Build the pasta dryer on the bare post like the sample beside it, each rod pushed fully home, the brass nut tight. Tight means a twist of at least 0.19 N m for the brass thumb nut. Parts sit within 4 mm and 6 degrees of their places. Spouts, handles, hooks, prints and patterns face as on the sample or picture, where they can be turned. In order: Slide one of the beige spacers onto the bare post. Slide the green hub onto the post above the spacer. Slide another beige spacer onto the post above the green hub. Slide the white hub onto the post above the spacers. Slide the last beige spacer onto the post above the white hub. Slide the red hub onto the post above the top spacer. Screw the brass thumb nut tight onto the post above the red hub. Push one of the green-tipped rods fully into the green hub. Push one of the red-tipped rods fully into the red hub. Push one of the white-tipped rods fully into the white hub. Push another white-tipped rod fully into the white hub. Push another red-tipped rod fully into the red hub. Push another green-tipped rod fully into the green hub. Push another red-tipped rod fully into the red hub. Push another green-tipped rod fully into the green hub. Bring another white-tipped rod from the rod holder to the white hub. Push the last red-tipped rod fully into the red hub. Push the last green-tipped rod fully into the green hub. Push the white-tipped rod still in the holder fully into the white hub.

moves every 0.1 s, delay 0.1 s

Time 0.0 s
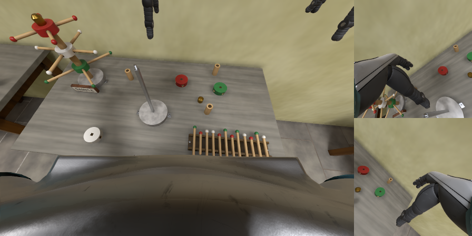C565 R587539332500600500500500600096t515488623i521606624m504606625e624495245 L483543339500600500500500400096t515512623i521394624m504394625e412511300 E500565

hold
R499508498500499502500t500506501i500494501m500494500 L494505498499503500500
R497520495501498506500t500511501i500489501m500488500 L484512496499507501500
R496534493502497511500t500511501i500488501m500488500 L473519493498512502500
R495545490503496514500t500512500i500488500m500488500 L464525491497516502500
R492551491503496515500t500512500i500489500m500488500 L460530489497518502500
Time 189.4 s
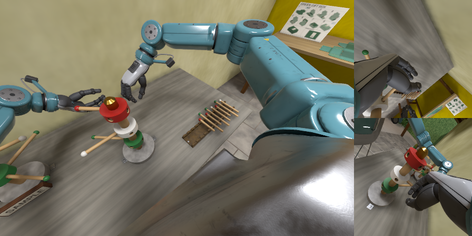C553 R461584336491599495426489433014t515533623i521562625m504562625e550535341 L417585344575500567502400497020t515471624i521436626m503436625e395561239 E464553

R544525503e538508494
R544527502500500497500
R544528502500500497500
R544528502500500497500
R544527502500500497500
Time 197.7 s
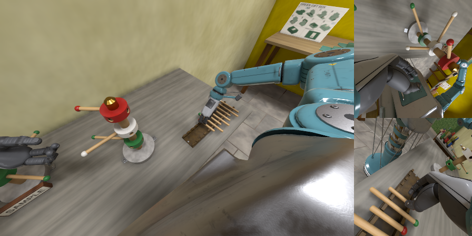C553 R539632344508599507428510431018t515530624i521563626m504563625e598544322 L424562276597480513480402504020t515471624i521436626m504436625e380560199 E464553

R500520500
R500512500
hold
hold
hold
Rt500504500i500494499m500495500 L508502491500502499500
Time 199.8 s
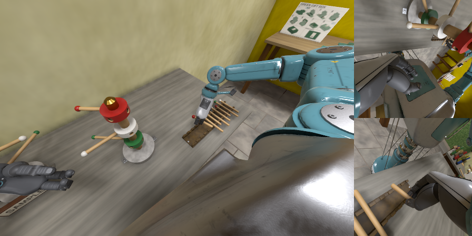C553 R527618334501599517452515413008t515534624i521556625m505557625e596543324 L439565262597474503474404505020t515471624i521436626m504436625e381563189 E464553

R476484480504482502500
R476485480504482502500
R476485480504482502500
R476484481504482502500
R476484481504482502500
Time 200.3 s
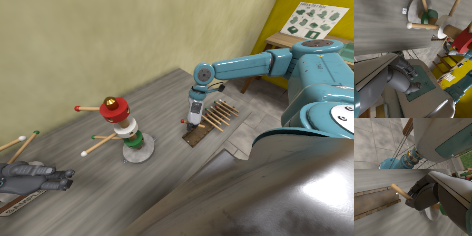C553 R514609324490597524483522404008t515534624i521556625m505557625e587542330 L439565262597474503474404505020t515471624i521436626m504436625e381563189 E464553

R476484481505482502500
R477484481505482502500
R477484481504482502500e468492512
R476485481504482502500e465491511
R476485481505482502500e464491510
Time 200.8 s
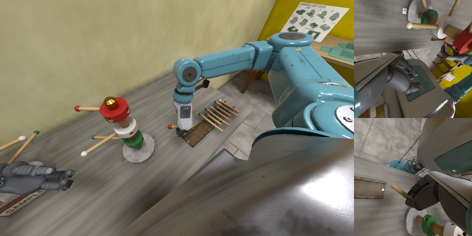C553 R499600312477594527518531407008t515534624i521556625m505557625e568539339 L439565262597474503474404505020t515471624i521436626m504436625e381563189 E464553

R476485481505482502500e463491508
R477484481504482502500
R477484481504482502500
R476484482504482502500
R476484482505482502500
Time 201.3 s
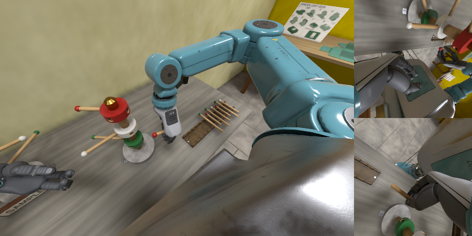C553 R487592303466590525544539419008t515534624i521556625m505557625e552535341 L439565262597474503474404505020t515471624i521436626m504436625e381563189 E464553

R476484482505482502500
R477485481504482502500m500497499e463487494
R476485481504482502500e464485492
R476484482505482502500
R476484482505482502500
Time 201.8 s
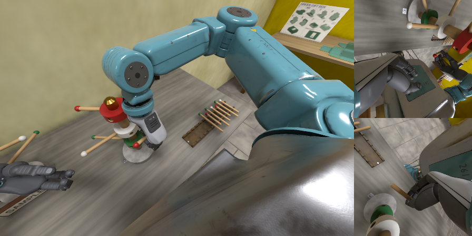C553 R474583292455587520566547442008t515534624i521556625m505557625e531528339 L439565262597474503474404505020t515471624i521436626m504436625e381563189 E464553

R476484482505482503500
R476484482504482503500
R477484483504481502500
R477485485505482502500
R477485488505483502500
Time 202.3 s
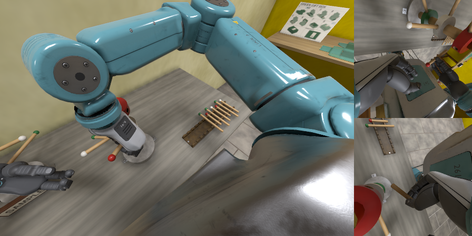C553 R461574282447584510580554472008t515534624i521556625m504557625e514522331 L439565262597474503474404505020t515471624i521436626m504436625e381563189 E464553

R479487492504484502500e484489487
R485490499503488502500
R491493505502493501500
R496497505
R499499502500499500500
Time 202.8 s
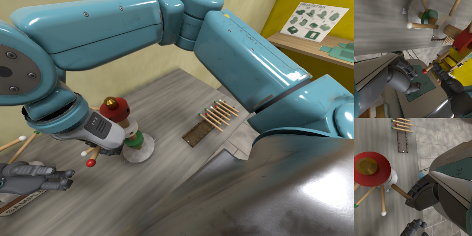C553 R452569279443582502582557496008t515534624i521556625m504557625e507518326 L439565262597474503474404505020t515471624i521436626m504436625e381563189 E464553

hold
R500500500
hold
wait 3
R501500502502501500500
R502500505504502500500 L502500501
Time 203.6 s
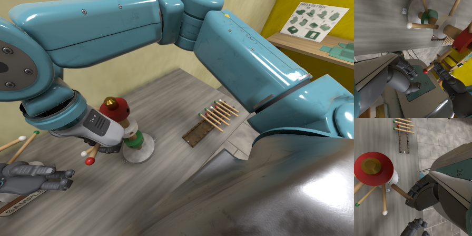C553 R451568280443582501582557497008t515534624i521556625m504557625e507518326 L439565262597474503474404505020t515471624i521436626m504436625e381563189 E464553

R501500507504503500500 L512497503
R501500509 L522494506
R501500506501501500500 L525493507
L522495507
L513497507
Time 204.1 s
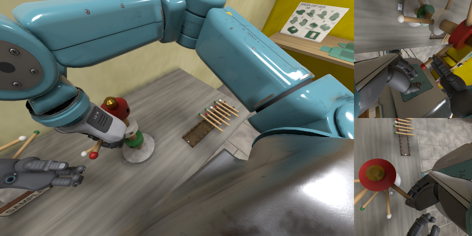C553 R452568283443582507582557497008t515534624i521556625m504557625e508517326 L447563264597474503474403505020t515471624i521436626m504436625e381564193 E464553

L505499508
R500500501 L500500508
L499500507
L500500506
L500500506
